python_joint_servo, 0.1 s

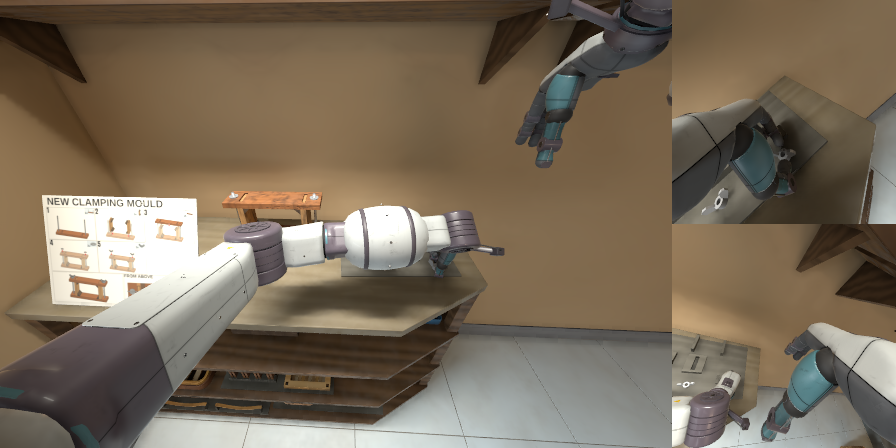R joints 109 41 -41 107 56 -115 52, 738 -228 423, 0 0 -100, 98 -17 0, 119, tips 21 -14 152, 30 130 154, 6 130 155. L joints 99 12 -81 87 34 -83 75, 806 -156 16, 1 0 -100, -100 -1 -1, 14, tips 24 -33 133, 26 -81 135, 9 -54 93. Torso joints 418. Camera 228 23 547, 79 21 -58, 26 -97 0
right.servo_j([1.905, 0.714, -0.717, 1.868, 0.975, -2.012, 0.906])
right.gripper.move(0.119)
right.move_thumb(0.021, -0.014, 0.152)
right.move_index(0.030, 0.130, 0.154)
right.move_middle(0.006, 0.130, 0.155)
left.servo_j([1.730, 0.207, -1.416, 1.515, 0.602, -1.450, 1.305])
left.gripper.move(0.014)
left.move_thumb(0.024, -0.033, 0.133)
left.move_index(0.026, -0.081, 0.135)
left.move_middle(0.009, -0.054, 0.093)
torso.move(0.418)

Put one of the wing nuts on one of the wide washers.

left.servo_j([1.724, 0.207, -1.417, 1.513, 0.596, -1.445, 1.307])
left.gripper.move(0.010)
left.move_thumb(0.024, -0.036, 0.133)
left.move_index(0.026, -0.076, 0.135)
